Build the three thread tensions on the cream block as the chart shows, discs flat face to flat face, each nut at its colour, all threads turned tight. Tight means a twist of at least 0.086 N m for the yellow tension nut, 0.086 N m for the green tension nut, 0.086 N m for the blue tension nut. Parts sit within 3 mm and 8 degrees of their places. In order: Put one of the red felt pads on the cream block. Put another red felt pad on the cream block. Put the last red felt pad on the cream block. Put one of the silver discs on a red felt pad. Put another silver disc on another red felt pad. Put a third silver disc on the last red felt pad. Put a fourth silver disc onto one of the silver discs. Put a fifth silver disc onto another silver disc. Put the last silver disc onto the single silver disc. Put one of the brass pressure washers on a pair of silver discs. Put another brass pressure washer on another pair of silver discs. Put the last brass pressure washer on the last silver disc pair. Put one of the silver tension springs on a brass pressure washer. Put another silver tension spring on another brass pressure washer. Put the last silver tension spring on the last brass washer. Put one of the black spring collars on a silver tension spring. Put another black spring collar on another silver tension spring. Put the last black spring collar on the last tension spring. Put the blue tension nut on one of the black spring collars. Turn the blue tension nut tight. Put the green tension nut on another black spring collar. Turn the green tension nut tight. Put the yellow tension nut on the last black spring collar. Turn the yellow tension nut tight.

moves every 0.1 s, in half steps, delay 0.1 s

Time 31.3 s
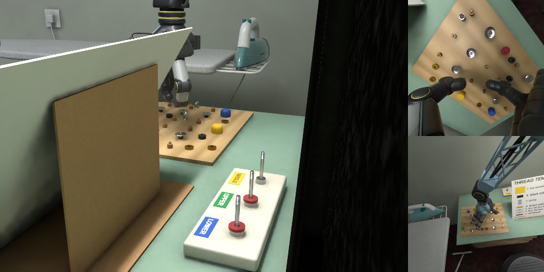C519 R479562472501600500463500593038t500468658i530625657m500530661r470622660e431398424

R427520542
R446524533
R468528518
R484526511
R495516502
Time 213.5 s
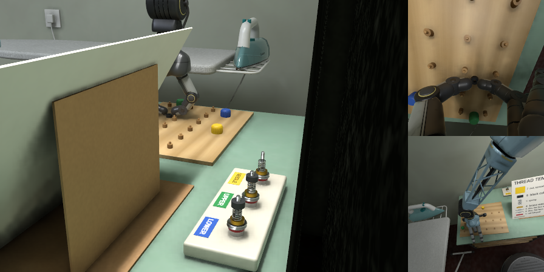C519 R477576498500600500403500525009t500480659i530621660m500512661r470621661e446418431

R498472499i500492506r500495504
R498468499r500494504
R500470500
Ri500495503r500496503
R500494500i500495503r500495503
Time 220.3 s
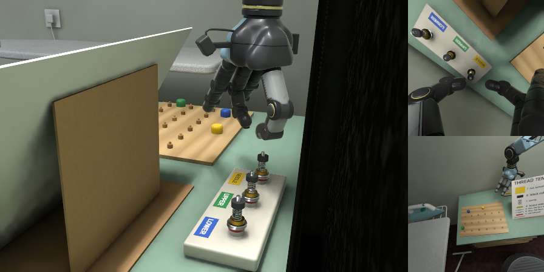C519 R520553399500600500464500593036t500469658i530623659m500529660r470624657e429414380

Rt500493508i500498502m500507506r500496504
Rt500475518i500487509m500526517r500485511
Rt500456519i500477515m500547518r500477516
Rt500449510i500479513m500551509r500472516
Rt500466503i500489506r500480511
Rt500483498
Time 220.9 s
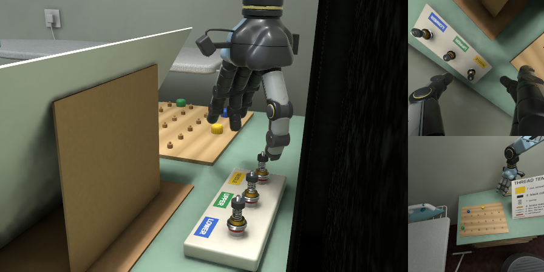C519 R520553399500600500464500593123t500428679i530598676m500575680r470602673e429414380

Rt500492497m500505499
Rt500495498i500504497
R499500502t500498498i500498498m500498500r500497500
R503500512t500503499i500495498m500494500r500494500
R508500526t500508500i500492498m500491500r500492500
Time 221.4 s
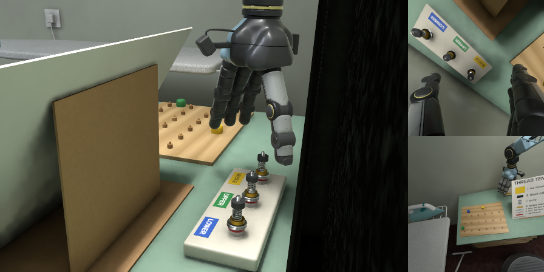C519 R520553399500600500464500593152t500409676i530590680m500590678r470590679e429414380

R512502541t500509500i500493498m500490500r500491500
R513504550t500510500i500492499m500490500r500490500
R514504561t500509499i500491499m500490499r500490499
R515504570t500507499i500490499m500490499r500490499
R511504579t500506500i500490500m500490500r500490500
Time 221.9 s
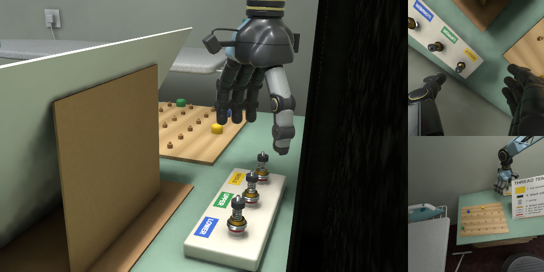C519 R523554410499600500464500593127t500422676i530575678m500573678r470574679e433415386

R505506581t500507500i500490500m500490500r500490500
R497506580t500508500i500489500m500489500r500490500
R490504577501498498500t500509500i500489500m500489500r500489500e509496533
R486504581t500509500i500489500m500489500r500489500e510496535
R484506589t500509500i500489500m500489500r500489500e513496543
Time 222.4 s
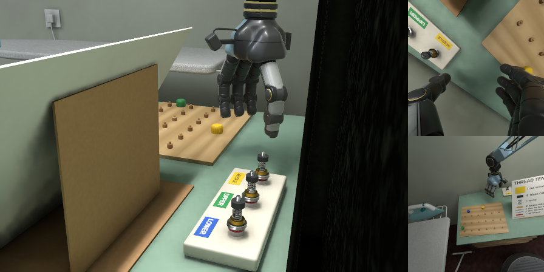C519 R523555431500600500464500593101t500432676i530558678m500557678r470559678e438415396

R489506598t500509500i500489500m500488500r500489500e517498551
R488506600t500510500i500489500m500488500r500489500e518502554
R489506598t500510500i500488500m500488500r500488500
R491506599t500510500i500489500m500495500r500489500
R493506600500498500500t500510500i500495500m500495500r500495500
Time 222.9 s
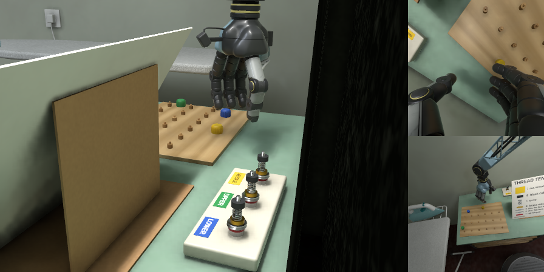C519 R519557456500600500464500593071t500445676i530542678m500539678r470541678e442415410

R493506598t500511500i500496500r500496500
R493506598t500512500
R492506595t500501500
R493508589t500503499i500497499m500497499r500497499
R495508579t500503500i500499500m500499500r500499500
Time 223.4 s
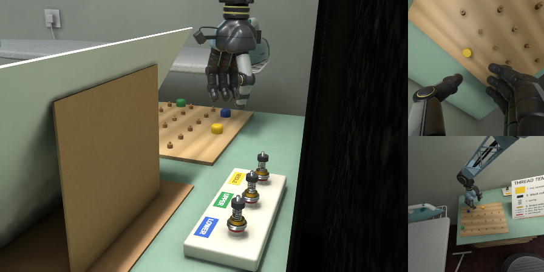C519 R517559482500600500463500593052t500459676i530535678m500535678r470534678e446417426

R494512567t500505500
R494516558t500501500
R497520545t500503499i500498500m500498500r500499500
R498520534t500502500i500501500m500501500r500501500
R498520519i500501500m500501500
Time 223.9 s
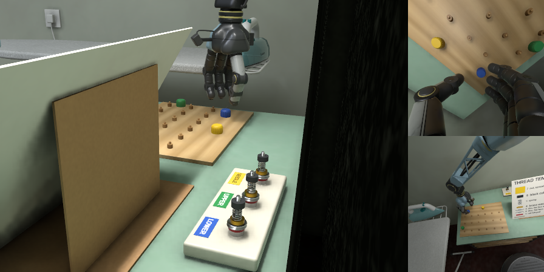C519 R516562499500600500463500593048t500462676i530533678m500533678r470533678e449422437

R500518511r500501500
hold
R500504500
hold
hold
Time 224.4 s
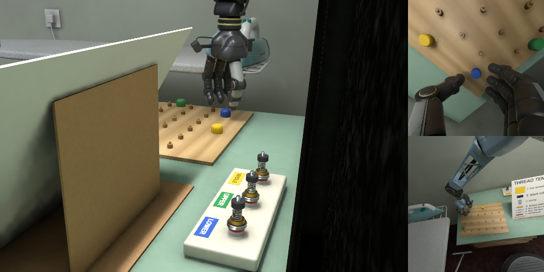C519 R516566502500600500463500593047t500463676i530534678m500534678r470534678e450424440

R500510500t500502500i500498500m500499500r500498500
R498520499t500505500i500495500m500495500r500494500
R497528501t500508500i500492500m500492500r500491500
R499526502t500510500i500490500m500490500r500489500
R500518500t500512500i500489500m500489500r500490500
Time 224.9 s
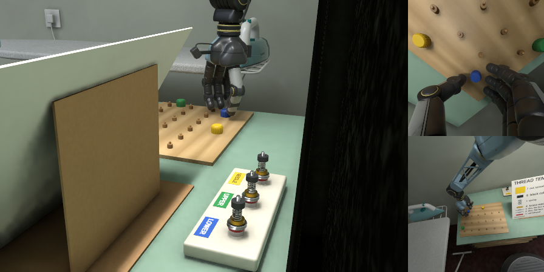C519 R515571502500600500463500593036t500469676i530528678m500529678r470527678e451426440

R500508500t500505500i500495500m500495500r500494500
Rt500505500i500495500m500495500r500496500
R500502500t500502499i500500499m500499499r500499499
R500502500t500503498i500499499m500498499r500499499
hold
Rt500504499i500499500m500496499r500499500
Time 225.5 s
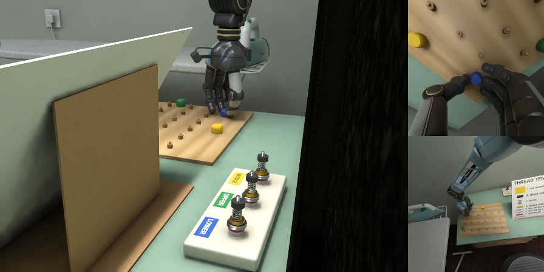C519 R516572502500600500463500593024t500476676i530520677m500523678r470519678e452428441

hold
R500496500
R500492500
R500482500
R500472500e494488489
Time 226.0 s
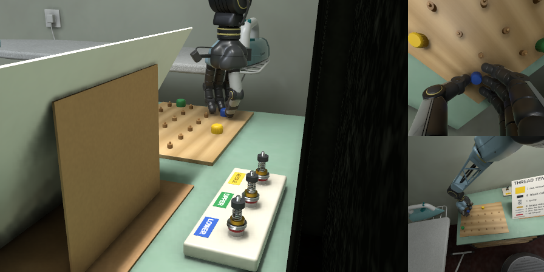C519 R515572502500600500463500593023t500477675i530519677m500523678r470518677e452428441

R498468499
R499470497
R500482500
hold
hold
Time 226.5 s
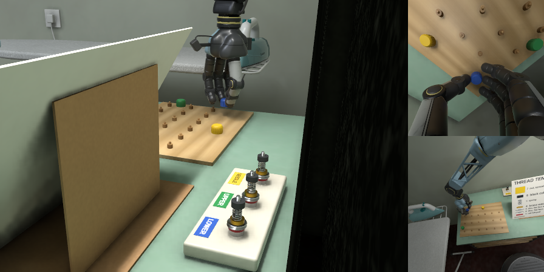C519 R515565502500600500463500593023t500477675i530519677m500523678r470518677e450424439

hold
R501482494
R503468484
R508458458
R513464431
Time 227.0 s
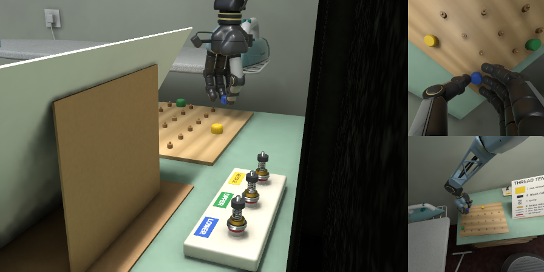C519 R516562501500600500463500593023t500477675i530519677m500523678r470518677e449422437

R521474400
R524482382
R527490372
R528492370
R525492371
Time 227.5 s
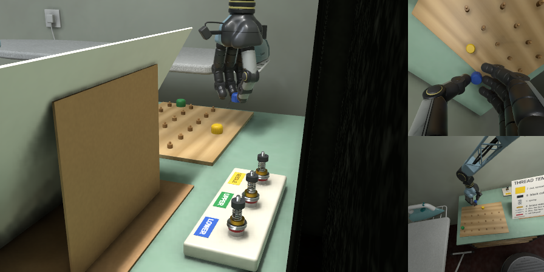C519 R521556475500600500463500593023t500477675i530519677m500523678r470518678e445417421

R523492370
R519492370
R515492373e482504428
R506492384e479502434
R494494396499502502500
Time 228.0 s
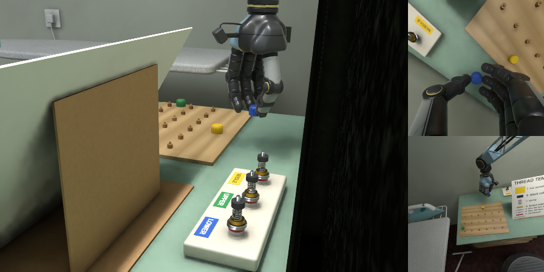C519 R527554444500600500463500593023t500477675i530519677m500523678r470518677e441417402

R481494406
R471494408
R465494397
R463494383
R468492372
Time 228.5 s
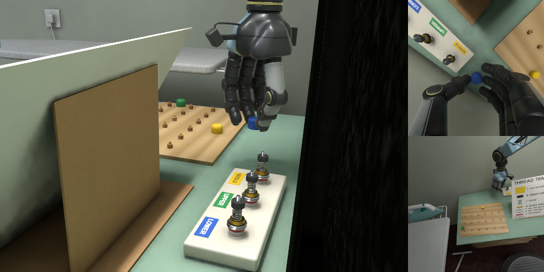C519 R522552415500600500463500593023t500477675i530519677m500523678r470518677e433414387

R470492371
R472492371500502500500
R473492374e458502437
R476494382
R479500394
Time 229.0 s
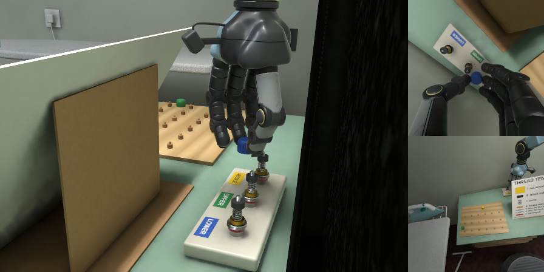C519 R515550381500600500464500593023t500477675i530519677m500523678r470518677e422412371

R483506416
R486512434
R492518459
R496522480
R498514495
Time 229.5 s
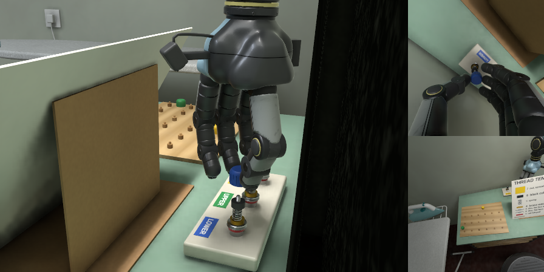C519 R511552360500600501464499593023t500477675i530519677m500523678r470518677e417415361

hold
R500498500
hold
hold
hold
R500502500
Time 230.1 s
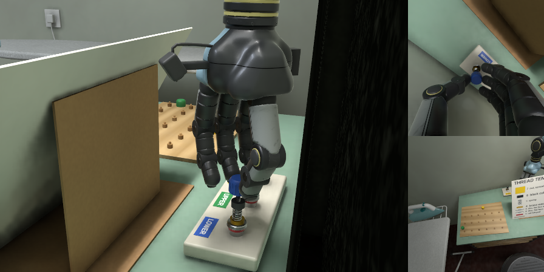C519 R511554359500600500464500593023t500477675i530519677m500523678r470518677e417416361

R500504500
R500506500
R500506500
R500506500t500502500m500494499
R500504500
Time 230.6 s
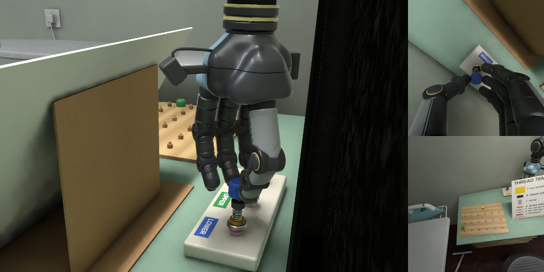C519 R511555359500600500464500593023t500477675i530519677m500523678r470518677e418417361

R500504500
R500506500
R500506500
R500496500m500495498
hold
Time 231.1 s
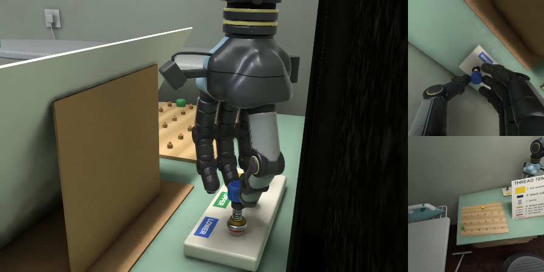C519 R511556359500600500464500593023t500477676i530519677m500523679r470518677e418417361

hold
Rt500503499m500494498r500499500
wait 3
R502496501
hold
hold
Rm500495498
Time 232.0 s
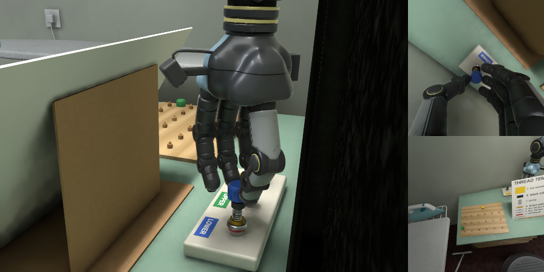C519 R511555359500600500464500593023t500477676i530519677m500523678r470517677e418417361

Rt500502499r500501500
R500500500
R500502500m500495499
hold
R500504500
hold
R500500500
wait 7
R500498500
hold
R502498501
hold
R502500501
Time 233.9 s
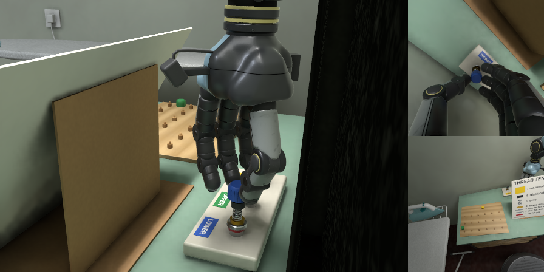C519 R511555359500600500464500593023t500477676i530519677m500523678r470518677e418417361

R502502501
hold
R500504500
R500506500
R500500500
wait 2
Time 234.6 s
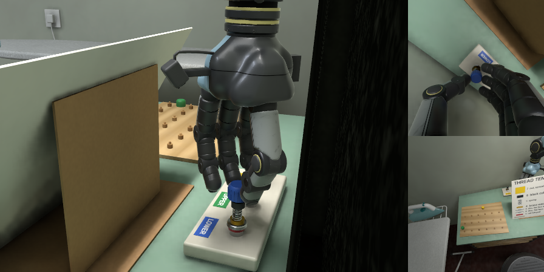C519 R511556359500600500464500593022t500477675i530519677m500523678r470518677e418417361

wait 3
R500498500
R500496500
R500494500
R500492500
hold
R501496498
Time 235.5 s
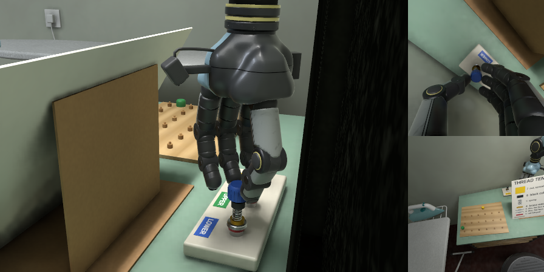C519 R511555360500600500464500593022t500477675i530519677m500522678r470518677e418417361

Rt500502499m500498499
hold
Rt500501500
hold
Rm500498500
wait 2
Rt500499500i500501500m500499499r500501500
R500500500500498500500t500495501i500505501m500502500r500505501
R500500500501496498500t500492501i500508501m500505500r500508501
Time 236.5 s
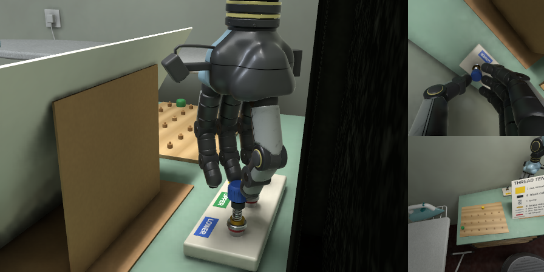C519 R512554359500600500464500593020t500479675i530520677m500522678r470519678e418417361

R498500499501496498500t500492501m500505500r500508501
R496502500502490495500m500504500r500505500
R496504500504480491500i500502500
R495504498506472487500t500499500
R496504498508470486500
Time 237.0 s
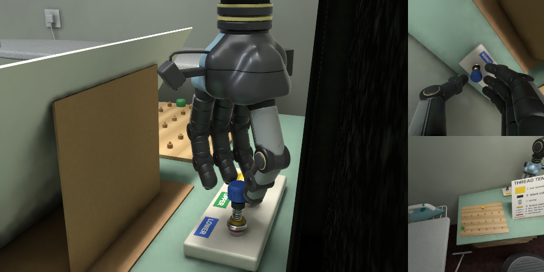C519 R511555359505600502454500589033t500471676i530527678m500527678r470527678e415416358

R495506498510470487500
R495506496510470487500
R495508498509474489500
R498506499508480493500
R500502500504488495500
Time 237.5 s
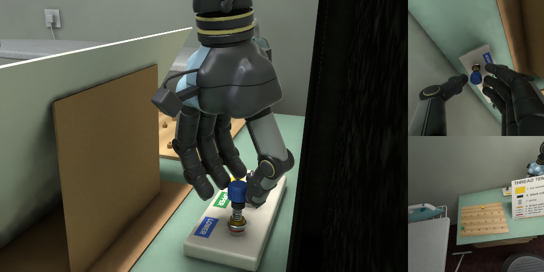C519 R510556359513598512434500575033t500471676i530527678m500528678r470527678e406421347

hold
R499500502501498498500
hold
hold
R499498497500502500500t500501500i500499500m500499500r500499500
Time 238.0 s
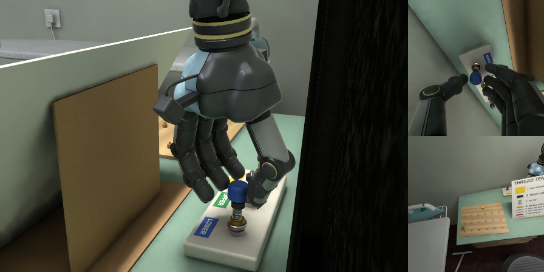C519 R510557359515598515429500571033t500471676i530527678m500528678r470527678e405422345

R500498500500504500500t500504500i500495500m500496500r500495500
R500500500500504500500t500505500m500495500
R500500500500504500500t500505500i500495500m500495500r500495500
Rt500505500i500495500m500495500r500495500
R500498500500506500500t500501500i500499500m500499500r500499500
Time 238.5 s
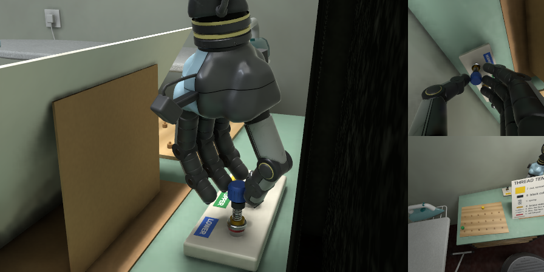C519 R510556359515598514432500573025t500475676i530522678m500523678r470522678e405422345

R499500502500526500500t500503498i500499499m500498499r500499499
R498500504500548500500t500505498i500499499m500497499r500499499
R498500504500566500500
R498498504500576500500t500506499i500498500m500495499r500498500
R500498504500582500500
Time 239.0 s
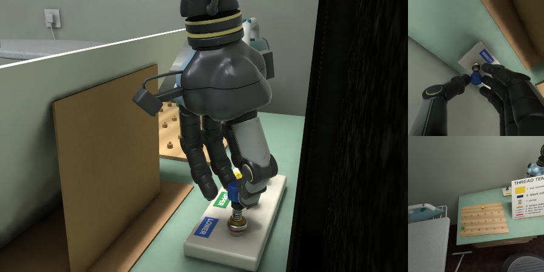C519 R510557359519598508464499593023t500476675i530520677m500523678r470519677e407416352

R500498504498584499500
R499498506497584501500
R502498505497582501500m500494498
R502500505499582502500i500499500r500499500
R502500505500584500500t500506498
